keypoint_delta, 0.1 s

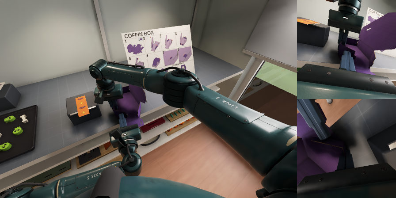R -160 452 420, 8 100 1, -99 8 -14, 1. L -117 440 355, -31 1 95, 95 -8 31, 0. Base. Head -14 43. Camera 1306, 0 68 73, 100 0 0

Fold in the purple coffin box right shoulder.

R500501500495500500504500501 L498500493505501502496502500 B500500500 E500500
